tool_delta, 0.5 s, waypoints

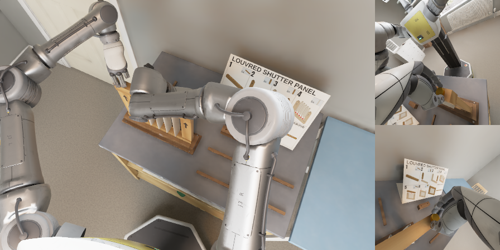R -18 778 417, 0 100 0, 99 0 12, 17, tips 16 32 134, 26 64 136, 7 66 135, -11 47 60. L -266 779 544, 0 100 0, -29 0 96, 16, tips 16 -34 134, 26 -68 136, 6 -66 135, -11 -46 60. Base. Camera 1100, -2 91 42, 100 2 0

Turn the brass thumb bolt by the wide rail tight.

R500499496500500494505t500496500i500503500m500503500r500500500 L501500496500500494505t500503500i500496500m500496500r500501500 B500500500
